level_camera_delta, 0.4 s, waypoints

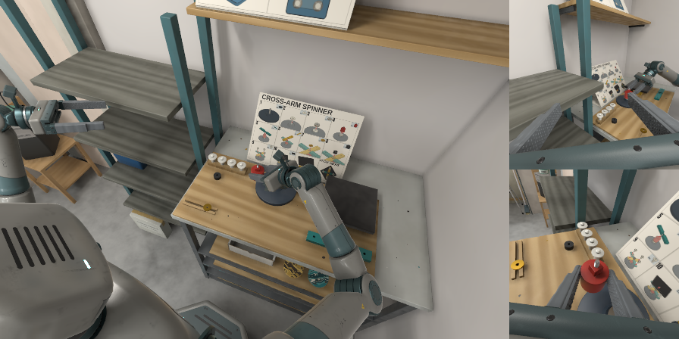R 24 731 587, -51 63 59, 76 0 66, 49. L -484 508 640, 92 20 34, 37 -13 -92, 128. Camera 851, 1 77 64, 100 -2 0

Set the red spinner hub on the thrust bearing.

R576486502500521500490 L500500500500500500500
